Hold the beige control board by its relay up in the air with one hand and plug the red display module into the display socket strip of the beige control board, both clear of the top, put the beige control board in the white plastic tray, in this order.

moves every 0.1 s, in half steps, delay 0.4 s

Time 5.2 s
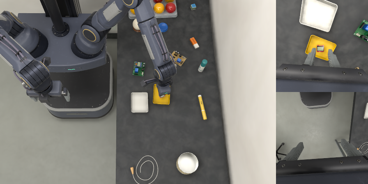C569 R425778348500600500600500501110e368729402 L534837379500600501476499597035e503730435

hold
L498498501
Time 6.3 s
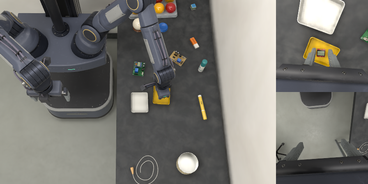C569 R425778348500600500600500501110e368729402 L533843378500600500474500597035e507733432

L500508500
L498508501
L498506501
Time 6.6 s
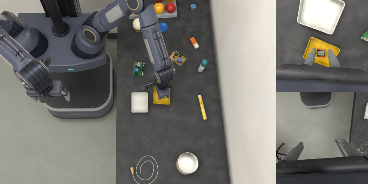C569 R425778348500600500600500501110e368729402 L533843378500600500474500596035e507733432

L498506501
L498508501
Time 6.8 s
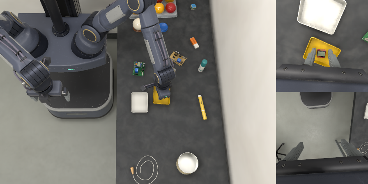C569 R425778348500600500600500501110e368729402 L534844378500600500473500596035e508734432

L498508501
L498508501
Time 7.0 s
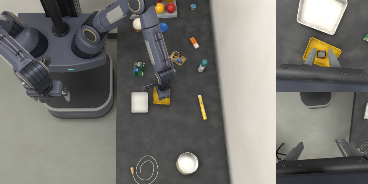C569 R425778348500600500600500501110e368729402 L534845378500600500473500596035e509734432

hold
L499502503
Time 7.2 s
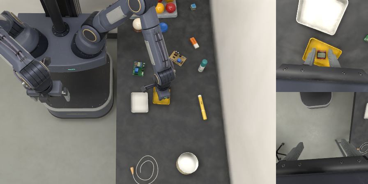C569 R425778348500600500600500501110e368729402 L534846378500600500473500596035e509735431

L499498503500500500477
hold
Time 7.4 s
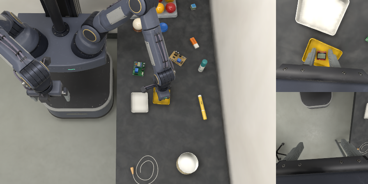C569 R425778348500600500600500501110e368729402 L534847378500600500473500596035e510735431

L498498501
hold
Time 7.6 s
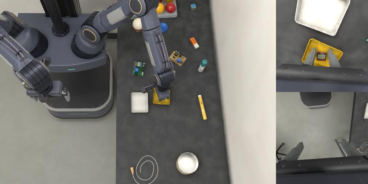C569 R425778348500600500600500501110e368729402 L534848378500600500473500596035e510736430

hold
hold
hold
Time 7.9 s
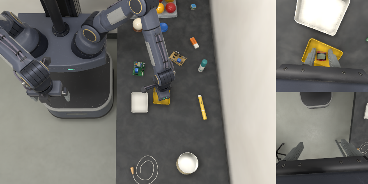C569 R425778348500600500600500501110e368729402 L534848378499600500473500596035e510736430

hold
L498476501
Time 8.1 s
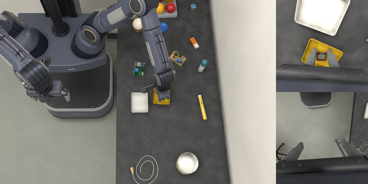C569 R425778348500600500600500501110e368729402 L534848378499600500473500596028e510736430

L498452501
L496436502500512500500
L494434501501526502500
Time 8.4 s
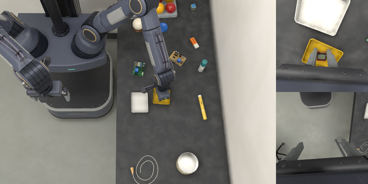C569 R425778348500600500600500501110e368729402 L534848378499600500473500596027e510736430

L494452501503542505500
R501498502500500500460 L491470500504558507500
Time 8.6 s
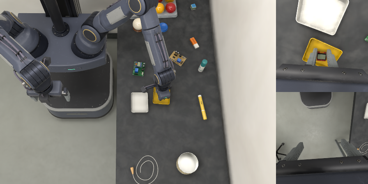C569 R425778348500600500600500501110e368729402 L534845378500600500473500596027e509735431

R510502506504504495460 L488480499504572507500
R524510510511510492460 L488478499504582507500
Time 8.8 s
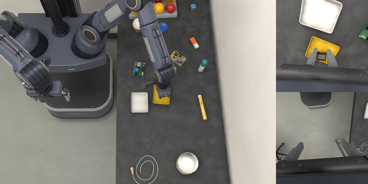C569 R425778349500600500600500501110e368729402 L533838378500600500479500598027e506732433

R543518516519520485500 L488476499504586507500
R562526523525528479460 L488476499505588509500e512508501
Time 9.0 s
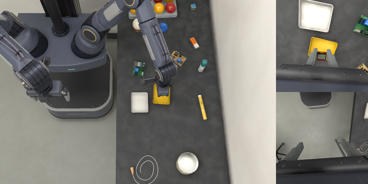C569 R425778348500600500600500501110e368729402 L533833378497600501497499600027e504731435

R580530530534534475460 L489476501505586509500e512508501
R592534532538538470465 L489476501505586509500e508506498
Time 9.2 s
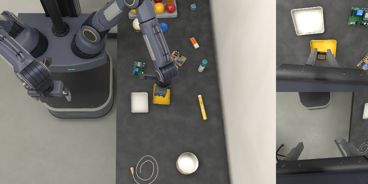C569 R426779349502600503600498499108e369729402 L532831378495600504525498597027e504731435

R599536533542542468500 L488476499506588506500e505504497
R599536533544542467500 L488476499506586503500
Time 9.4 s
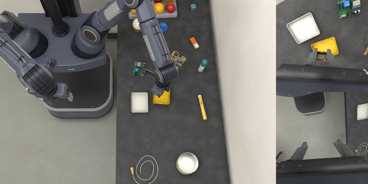C569 R432781351509599510599492490079e370731399 L531829377494600507555497583027e505731435

R601534532543542466500 L491476500507588501500
R602534529543544466500 L494474501508588498500
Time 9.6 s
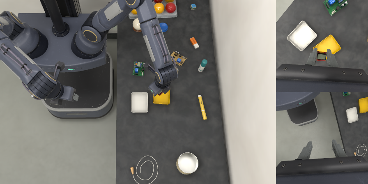C569 R439784353517597519597487479057e372733396 L530827377494599510573498568027e506732435

R604532528543544466500 L496474500509588495500
R600532525541544466500 L495476498509586495500
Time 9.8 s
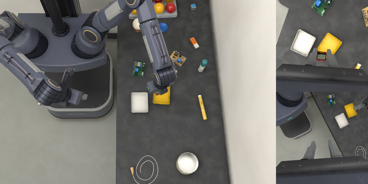C569 R453789357535588532589480458037e374736393 L528824377496599515594499533027e506732435

R602532524543544466500 L494476497509588495500
R601530523543544466500 L494474497507586496500
